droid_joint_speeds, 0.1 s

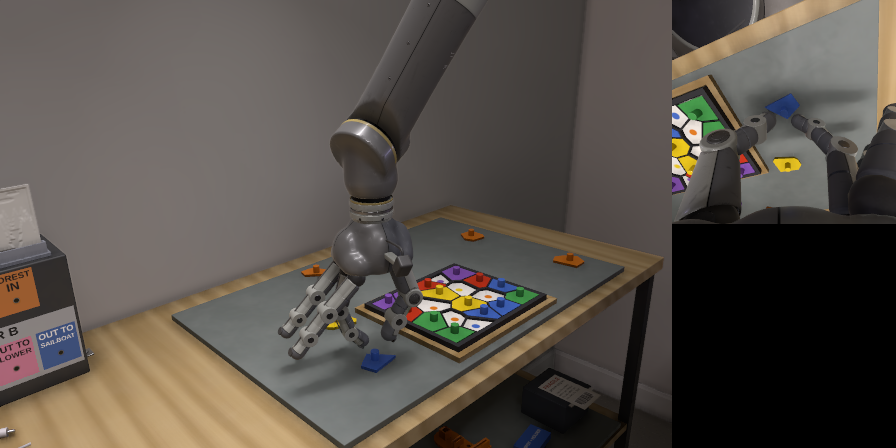R joints -31 43 -15 108 10 37 -62, 552 169 66, 0 0 -100, 57 82 0, 20, tips 0 -23 176, 30 125 157, 0 20 178, -30 125 157. Torso joints 873. Base. Camera 136 787 487, 58 -75 -32, -80 -60 -4

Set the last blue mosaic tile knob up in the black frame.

[0.04, 0.11, 0.06, -0.02, 0.06, -0.13, 0.02, 0.87, 0.000, 0.000, 0.000, 0.000, 0.000, 0.000, 0.000, 0.000, 0.000, 0.000, 0.000, 0.000, 0.001, 0.000, 0.000, 0.00]
